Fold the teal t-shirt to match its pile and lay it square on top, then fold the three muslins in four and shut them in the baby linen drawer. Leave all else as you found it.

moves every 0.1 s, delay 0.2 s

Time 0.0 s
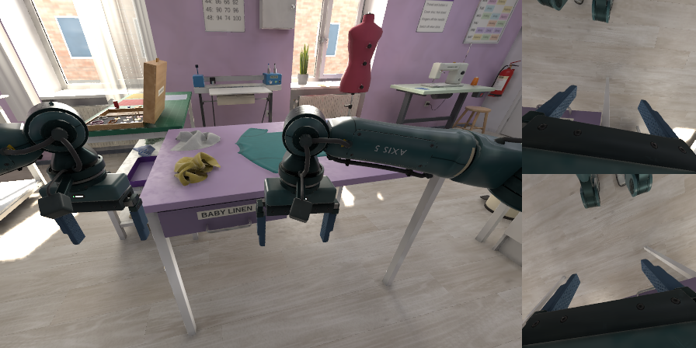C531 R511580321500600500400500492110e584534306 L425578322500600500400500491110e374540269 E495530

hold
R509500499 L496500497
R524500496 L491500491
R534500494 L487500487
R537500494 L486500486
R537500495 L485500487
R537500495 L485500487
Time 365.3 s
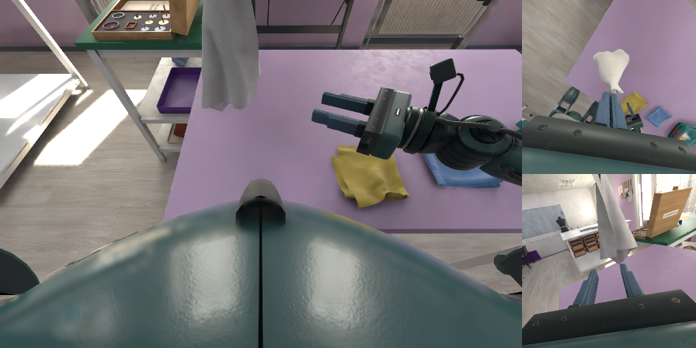C557 R520561324412509546546500589040e628550252 L485510346500600500590500543002e436483295 E500557

hold
hold
hold
hold
hold
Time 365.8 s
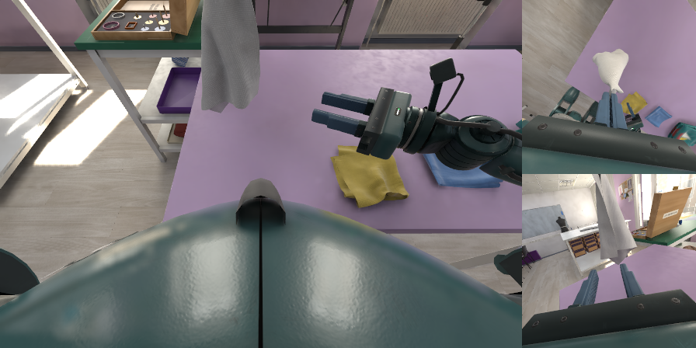C557 R520561324412509546546500589040e628550252 L485510346500600500590500543002e436483295 E500557

hold
hold
hold
hold
L500500500500503500500
L500499500500506500500
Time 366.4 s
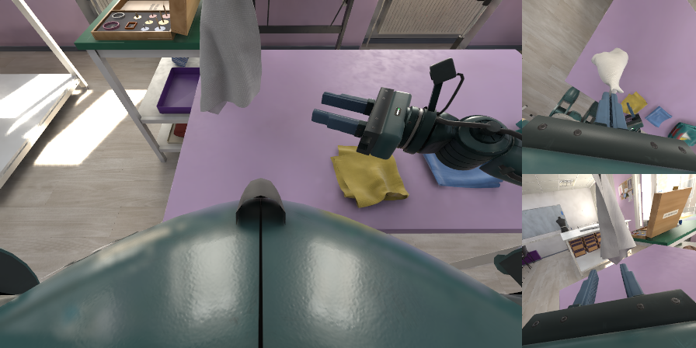C557 R520561324412509546546500589040e628550252 L485510346500600500590500543002e436483295 E500557

L500499500500510500500
L500500500500513500500
L500500500500515500500
L500499501500515500500
L500498501500515500500
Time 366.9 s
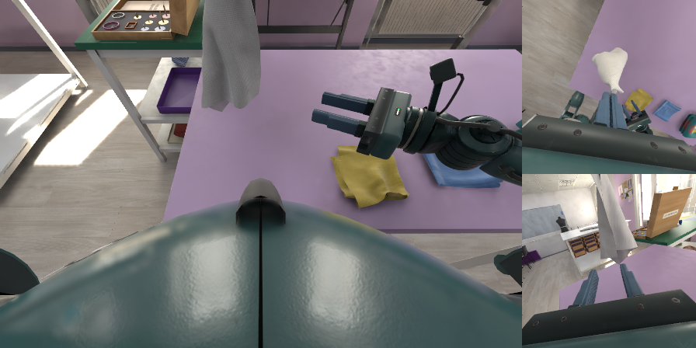C557 R520561324412509546546500589040e628550252 L485510346500600500595500530002e436483296 E500557

L500499500500515500500
L500499500500515500500
L500499501500515500500
L500499501500515500500
L500500501500515500500
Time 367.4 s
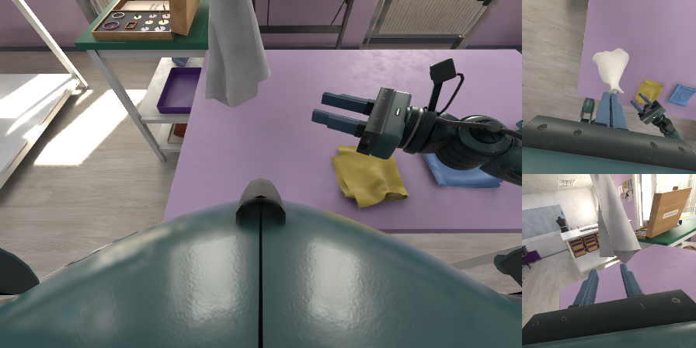C557 R520561324412509546546500589040e628550252 L485509346500600500600500503002e436484296 E500557

L500499500500515500500e502498499
L500499500500515500500
L500498500500515500500
L499499501500515500500
L500499501500515500500
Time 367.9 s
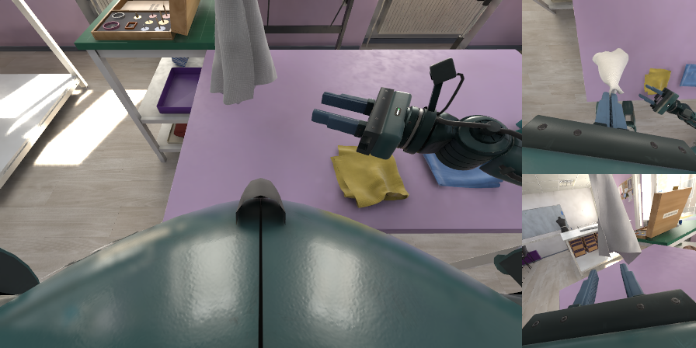C557 R520561324412509546546500589040e627550252 L485509346500600500596500473002e437484296 E500557

L500499501500515500500e502498499
L500499501500515500500
L500499500500515500500
L500500500500515500500
L500500501500515500500e502499498
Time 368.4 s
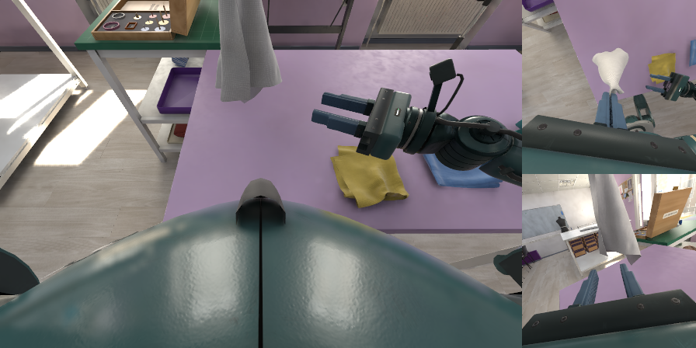C557 R520561324412509546546500589040e627550252 L485508347500600500586500448002e438484297 E500557

L500499501500515500500
L501499500500514500500
L500499500500512500500
L500500500500509500500
hold
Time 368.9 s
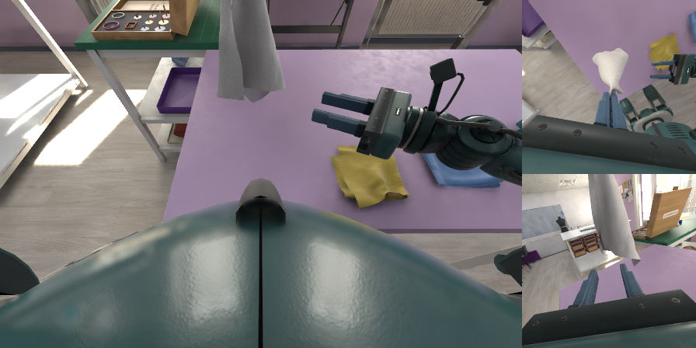C557 R520561324412509546546500589040e628550252 L485508347499600500569500428002e439484296 E500557

L500500500
hold
L500500500500501500500
L500500500
hold
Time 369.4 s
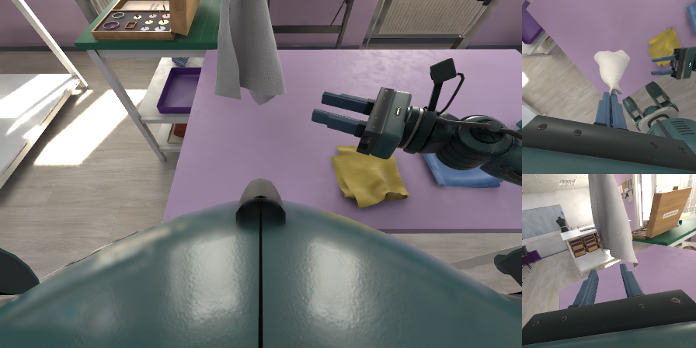C557 R520561324412509546546500589040e628550252 L485508347499600500565500424002e439484297 E500557

hold
hold
hold
hold
hold
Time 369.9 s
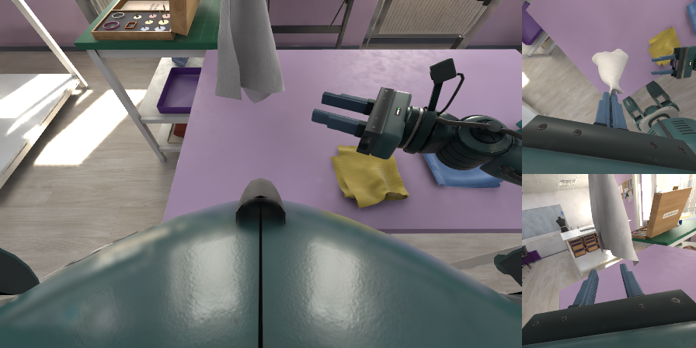C557 R520561324412509546546500589040e628550252 L485508347499600500564500424002e439484297 E500557

hold
hold
hold
R496501502500499501488
R491503504501497501500
R488503505501495501500
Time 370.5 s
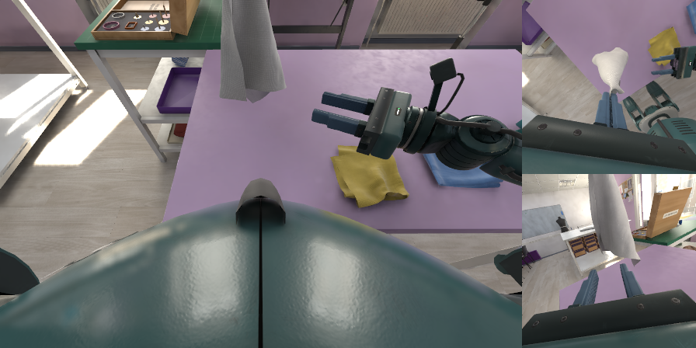C557 R520561324412509546546500589040e628550252 L485508347499600500564500424002e439484297 E500557

R487503506500494501500e493507518
R484503507500493501500e492509520
R482503507501493501500e489512521
R481504507501493501500
R480503507500493501500
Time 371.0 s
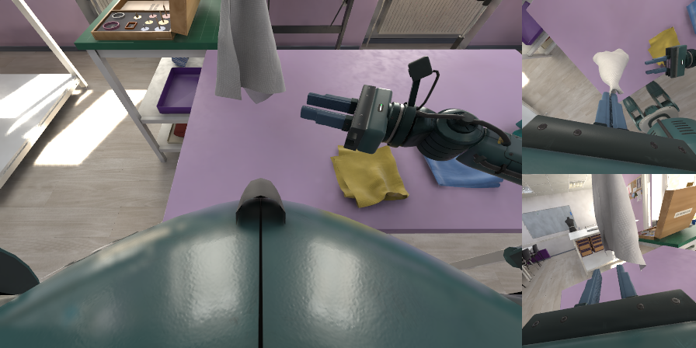C557 R514563326408507538538500592028e624555260 L485508347499600500564500424002e439484297 E500557

R479503508500494501500
R478502508500496500500
R478502508500498500500
R478501508
R478501507
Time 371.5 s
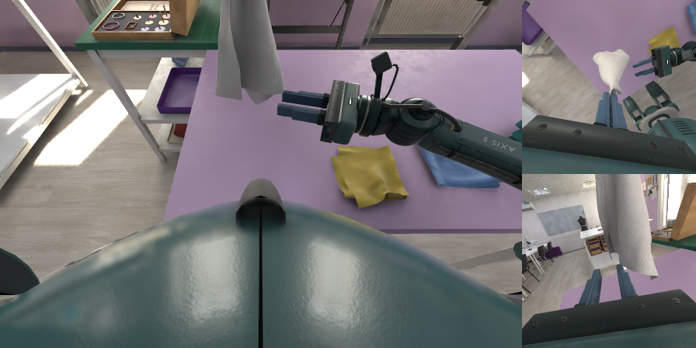C557 R504564330404505528528500596028e617561271 L485508347499600500564500424002e439484297 E500557

R478501507
R479501506
R480501506
R482500505
R483500504
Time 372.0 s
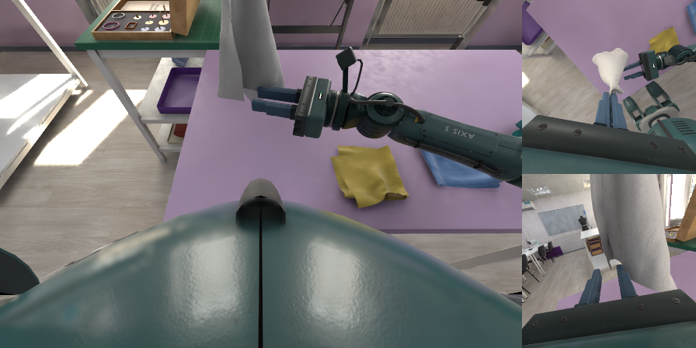C557 R493565333404505527527500596028e610562282 L485508347499600500564500424002e439484297 E500557

R486500504
R488500503
hold
R498500501
hold
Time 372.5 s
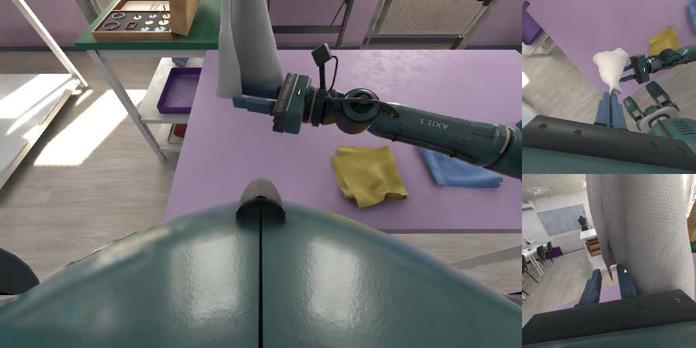C557 R483565336404505527527500596028e604560289 L485508347499600500564500424002e439484297 E500557

R500500500
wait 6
R500500500500500500484
R500500501
R499500501500500500472
hold
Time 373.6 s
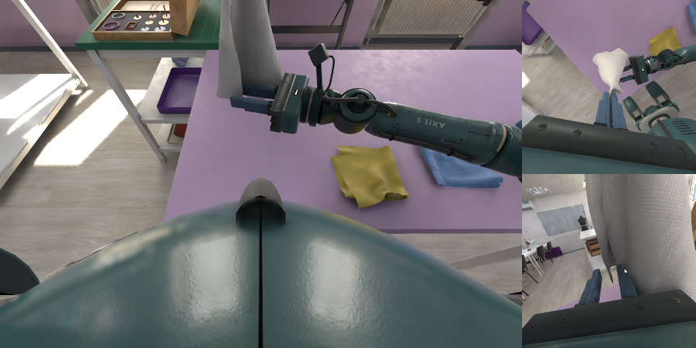C557 R483565336404505527527500596028e604560290 L485508347499600500564500424002e439484297 E500557

hold
hold
hold
hold
hold
hold
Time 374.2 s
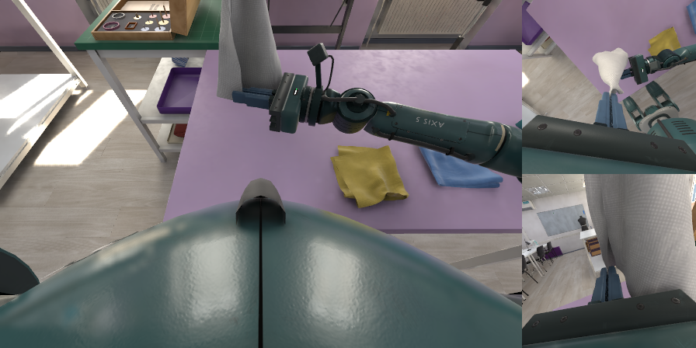C557 R482565336404505527527500596002e603560290 L485508347499600500564500424002e439484297 E500557

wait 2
R502500501 L499500500501503501500
R505500501 L497501500501507502500
R507499502 L496501501502511503500e500495495
R506499501 L495501501502514504500
R506499501500499498500 L495501501503516505500
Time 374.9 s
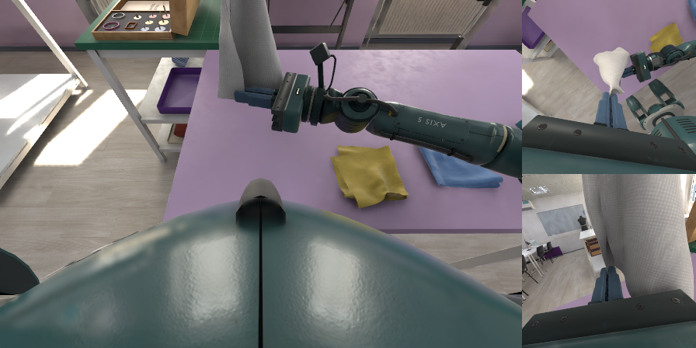C557 R484565337404505527527500596002e604560289 L484508347498600501559502420002e438484297 E500557

R507499502500499495500 L494502501503516505500
R508498503499499492500 L494502502502515505500e497495496
R509497503499499490500 L494502502502516505500e498493494
R510497503498499489500 L495502501502516505500e496494495
R511497504498498489500 L494503502503516505500e493497497
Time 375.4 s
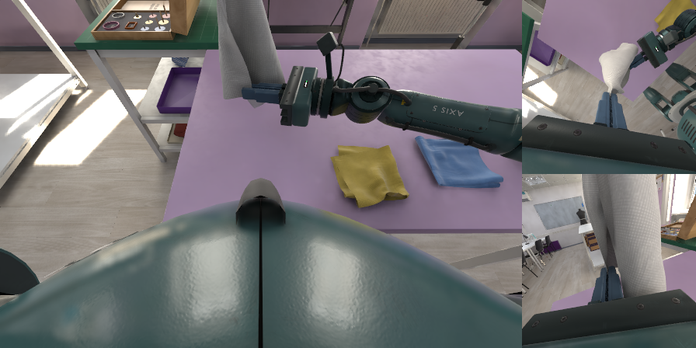C557 R487564338404513526526499597002e607554289 L481509348490599507535510407002e437482294 E500557

R510497504499498489500 L493503503503515505500
R511496504499498489500 L494503503502516505500
R512495504498499489500 L494503502502516505500
R512495505498499489500 L494504502502516505500
R512495506499498489500 L494505503502516504500
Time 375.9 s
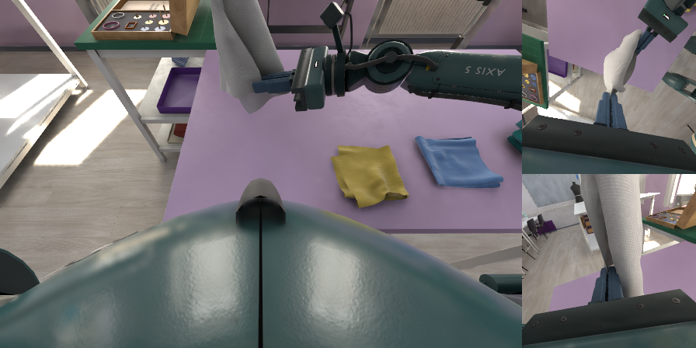C557 R493562340408532523523496597002e609535291 L478510349484598515505516401002e434480293 E500557

R512494506499498489500e496475500 L494505504502516504500
R512494506498498489500 L494505504503516505500
R512493506498498489500 L494505504503515505500
R513493506498498489500 L494505504502515505500
R513492507499499489500 L494507504502516505500
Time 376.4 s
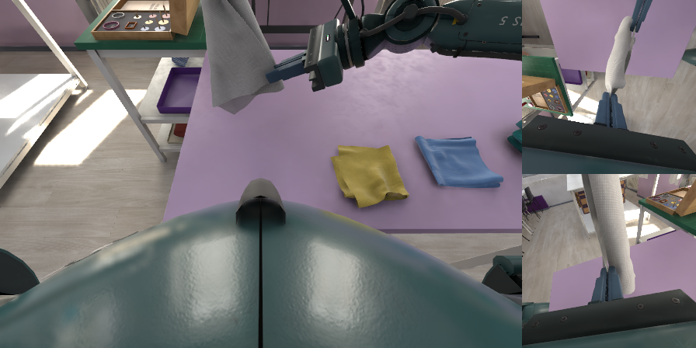C557 R500560343416550519519495598002e608522291 L475513351481595524475519405002e429481292 E500557

R513491507499499489500 L494507505502516505500
R512491507499498489500 L495507505503516505500
R512490507498498489500 L496507505502516505500
R512490507498498489500 L496507505502516505500e489501498
R511490507499498489500 L495507505502516504500e489501498
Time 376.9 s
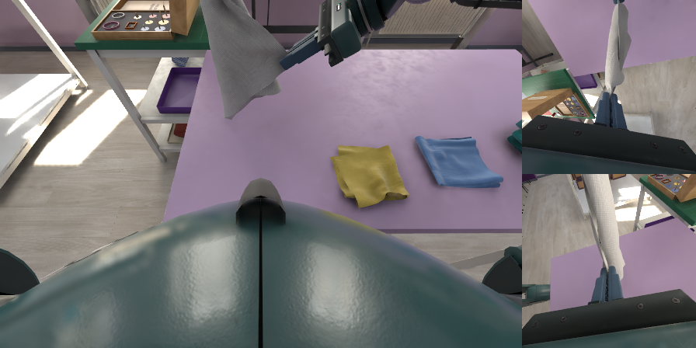C557 R506555346427566515515494599002e605513291 L472516353480592534448519417002e423482292 E500557

R511490508499498489500 L495507505503516504500
R511490508498499489500 L496508506503515505500
R510489508498499489500 L497508506502515505500
R510489507499498489500 L497508506502516505500
R509489507499498489500 L496507505502516505500
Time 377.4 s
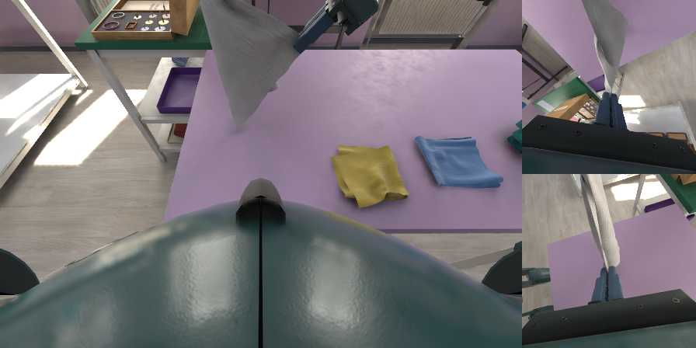C557 R512550350441580511511495599002e600506292 L470520356483589543425517436002e417483292 E500557

R509488508499499489500 L496507505503516505500e487510502
R508489508498499488500 L497508505503516505500e488510503
R507489507498498488500 L498508506502516505500
R506489506498498489500 L498507506502515505500
R506489506499498489500 L498507505502516505500
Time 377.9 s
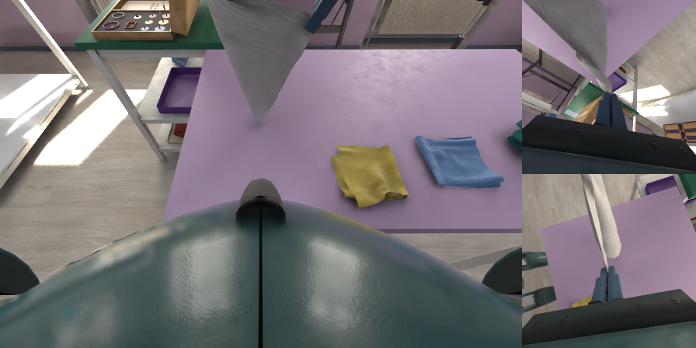C557 R517544354456589508508495600002e592499295 L468524359488586550410512458002e411487292 E500557

R506489507499498489500 L498507505502516504500
R505489506499498489500 L498506505502516504500
R504490506498499489500 L499506505503515505500
R504491505498499489500 L499506505502512504500
R504492505499498489500e476491503 L499506504501509503500
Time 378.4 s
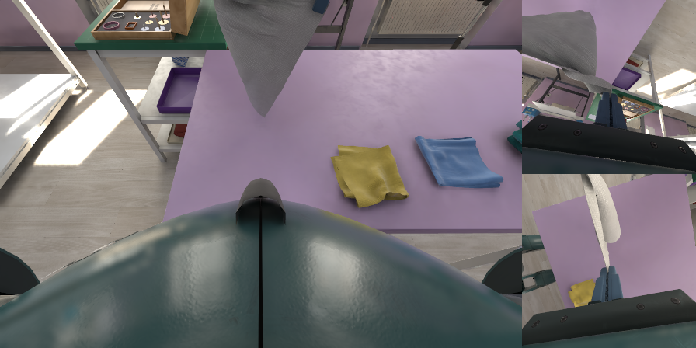C557 R520539357474597504504497600002e581494297 L467527361496584555401505486002e405491292 E500557

R503492505499498489500 L499505504
R502491504499498490500 L499505503
R502493504499499491500 L499505504
R502494504499499493500 L500504503
L500502502
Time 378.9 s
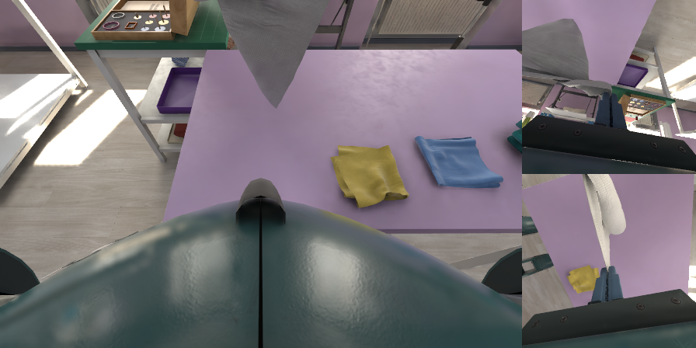C557 R521534360494600501500499600002e569490299 L467530364500582557400500499002e403494293 E500557

R501499501
R501500500
hold
hold
hold
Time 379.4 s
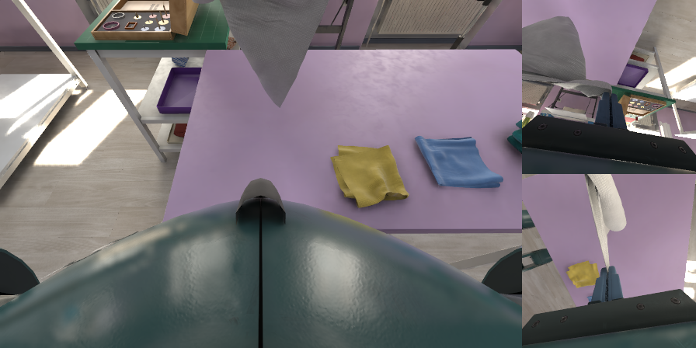C557 R522533361500600500500500600002e564490300 L467531365500582557400500499002e403494293 E500557

hold
hold
hold
E500497
L499500500500501500500 E500479
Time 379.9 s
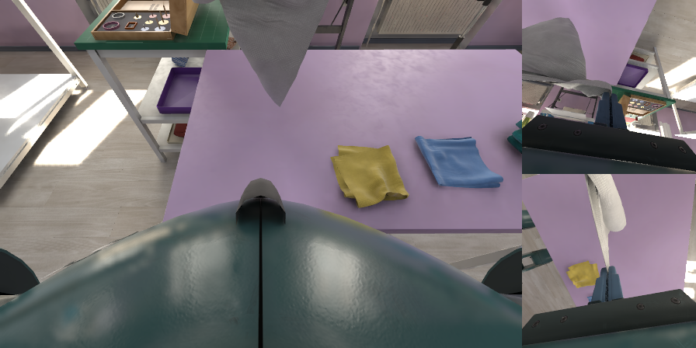C557 R522533361500600500500500600002e564490300 L467531365500582557400500499002e403494293 E500557

E500451
E500425
E500417
E500434
hold
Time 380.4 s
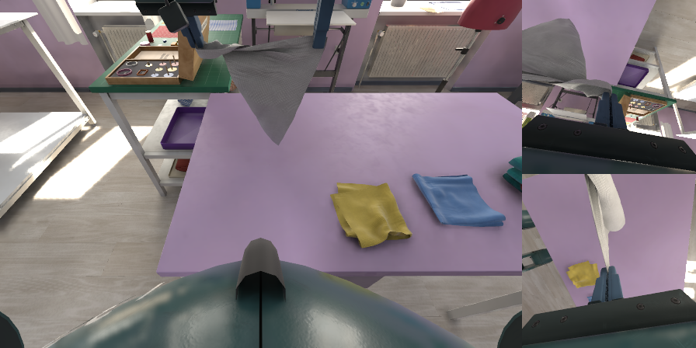C546 R522537358500600500500500600002e564494297 L467535362500582557400500500002e403499290 E500546

hold
hold
hold
hold
hold
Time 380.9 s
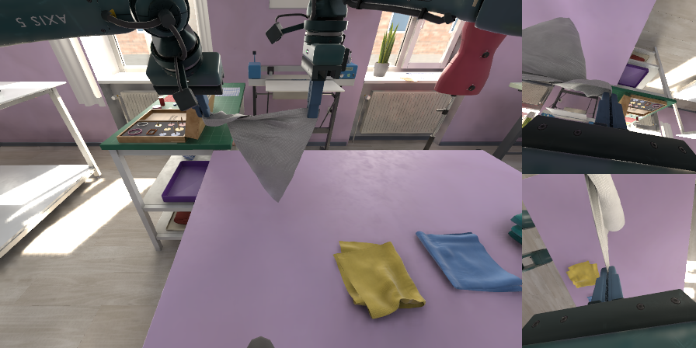C536 R522541356500600500500500600002e564498295 L466539360500582557400500500002e402503288 E500536

hold
R500497500 L500497500e501495499
R500490500e499490500 L500490500e501488499
R500481500e499482499 L500482499e500481499
R500476499e499478499 L500476499e500478500
R500474500e498477500 L500474500e501477500
R500475500e498478500 L500475500e501477500
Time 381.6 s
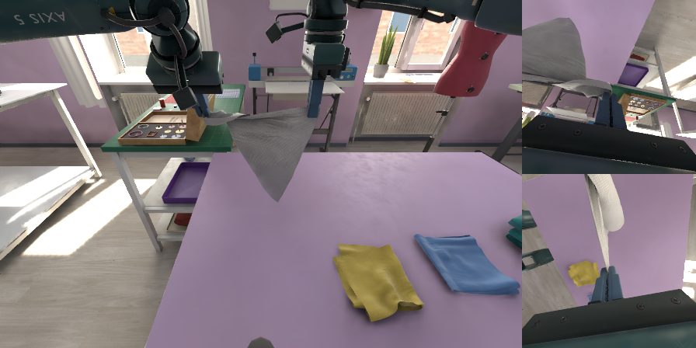C536 R522540356500600500500500600002e564498295 L466539360500582557400501500002e403502288 E500536

R500480500e500479500 L500480500e500479500
R500489500e503483501 L500489500e499484501
hold
hold
hold
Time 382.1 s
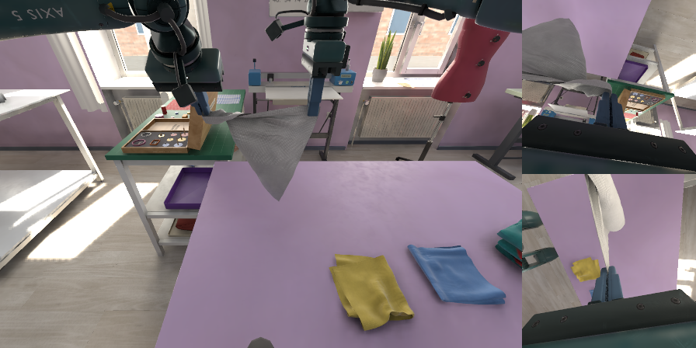C536 R522540356500600500499500600002e564498295 L467539359500582557400500500002e403502288 E500535

hold
hold
hold
hold
hold
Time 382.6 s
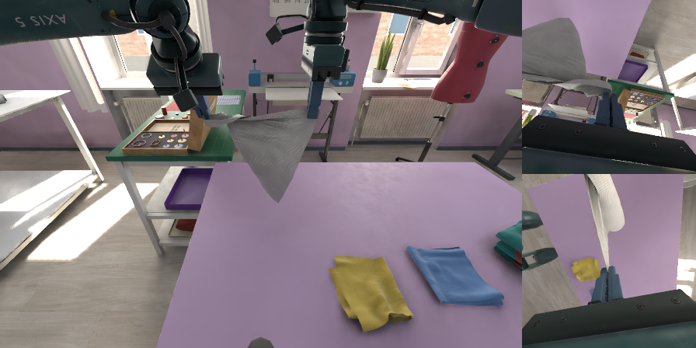C536 R522541356500600500500500600002e564498295 L467540360500582557400500500002e403502288 E500535

hold
hold
L500500500500500500538
hold
hold
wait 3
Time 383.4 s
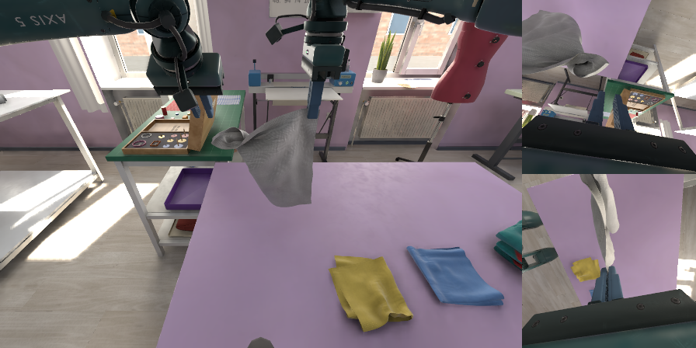C536 R522541356500600500500500600002e564498295 L467539360500582557400500500016e403502288 E500535

hold
hold
hold
hold
hold
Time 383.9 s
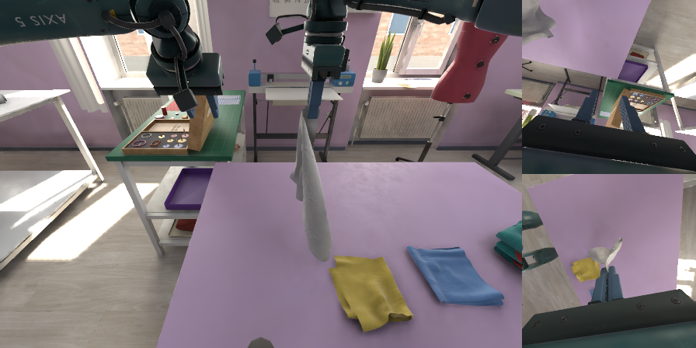C536 R522541356500600500500500600002e564498295 L467539359500582557400500500040e403502288 E500535

R500499499500500499500 L499500500
R499499499 L499499499500499499500
R499498499500500498500 L498499499498498497500
R499498499500500498500 L498498498496496494500
R498498498500500497500 L497499498494494490500
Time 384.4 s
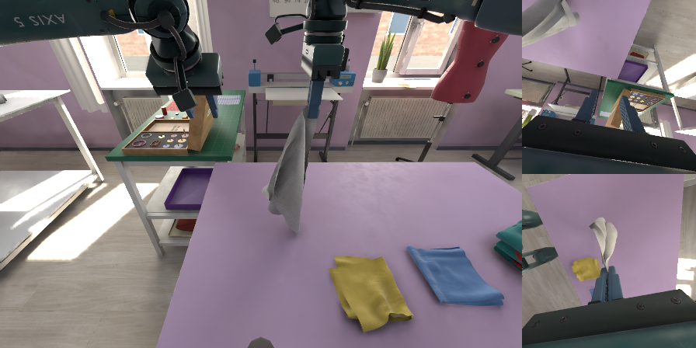C536 R522540356501600500500500600002e564498295 L466539359500582557400501499040e402502288 E500535

R498498498500500497500 L497499498492493488500
R498498498500499497500 L496500497491492486500
R498498498500499498500 L496500496492492486500
R498497497500500498500 L495501496492492486500
R498497497500500497500 L495501495492493487500
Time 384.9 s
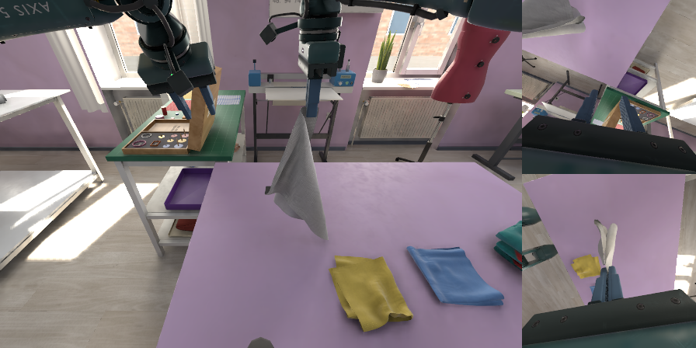C536 R521539355505600500499500600002e561497295 L465539358510587548402518488040e400505287 E500535

R498497497500500497500 L495502494491492487500
R497498497500500498500 L495502493491492487500
R497497497500500498500 L494503492491492487500
R497497496500500497500 L494505491492492486500
R496497496500500497500 L494506490492492486500
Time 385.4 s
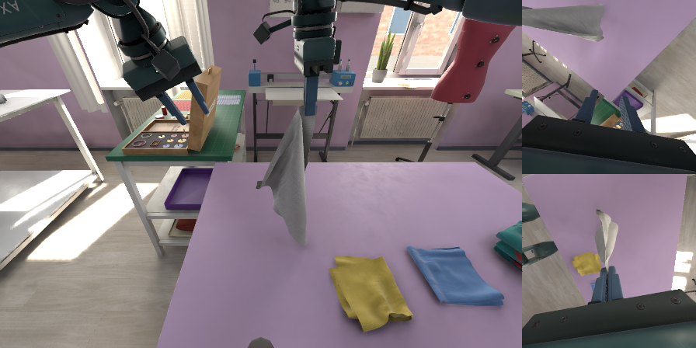C536 R520538354510600500500500600002e559496294 L462540355525590537412537470040e394509286 E500535

R496497496500500498500 L494507490491492487500
R497497496500500498500 L495508489491492487500
R497497496500500497500 L495509489492492487500
R496497495 L495511487492492486500
R495496495499499498500 L495512487491493486500
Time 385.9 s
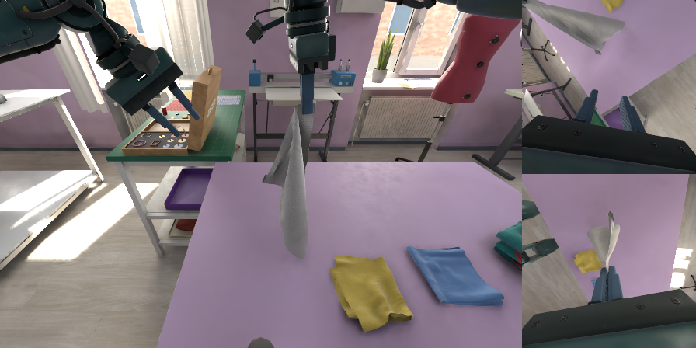C536 R518537352514599500500500600002e557495294 L459542351540587529427549453040e386516282 E500535

R495497495499499497500 L496514486491493486500e483513484
R495497495500500497500 L497514486491492487500e484514484
R496497494500500497500 L497516485491492487500e484516483
R495497494500500498500 L499517485492492487500e485517483
R495498494500500498500 L500518485492492487500e485516481
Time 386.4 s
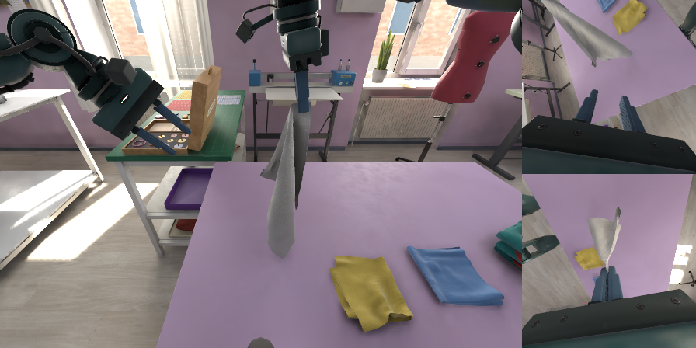C536 R516535349519598500499500600002e553493293 L457549343559578523451557434040e377524274 E500535

R495497494500500498500 L500519485491492486500
R496497494500500497500 L501519485491492486500
R495498494500500497500 L502519485492492487500
R495499494500500497500 L503519486492493487500
R495498494500500498500 L503520486491493487500
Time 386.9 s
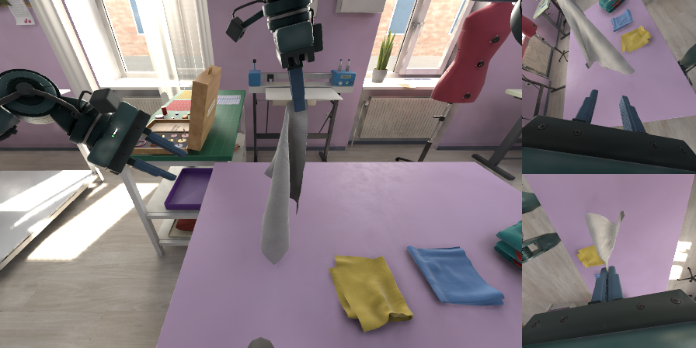C536 R513533346523597500499500600002e551492292 L457558336573565521475555420040e369532265 E500535

R496498494500500498500 L504519487491492486500
R496498494500500498500 L505519487492492486500
R496499494500500497500 L506518488492492487500
R496499494 L507517489491492487500
R496499495500499497500 L507516490491492486500
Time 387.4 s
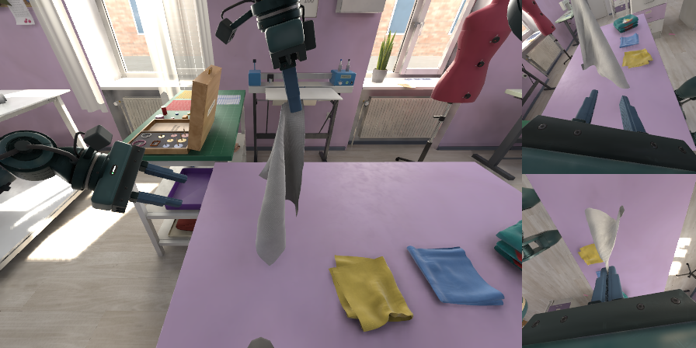C536 R511532343528596500500500600002e549491290 L459568329584549524500545411040e365540256 E500535

R497499495 L507516491492492486500
R497499495500500497500 L507514491492493487500
R497499495 L507513492492492487500
R497500496500500497500 L507512493492492487500
R497500496 L507511494492492487500
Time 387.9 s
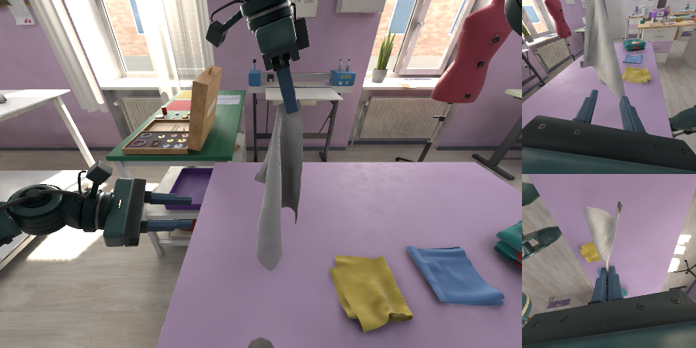C536 R509532340532595500499500600002e546490289 L462577323590531530522528406040e364545251 E500535

R497500496500500497500 L507510495491493487500
R498499496 L507508496492493487500
R498500496500500498500 L507507497494494490500
R498500497 L505506497496496493500
L503503498498498496500
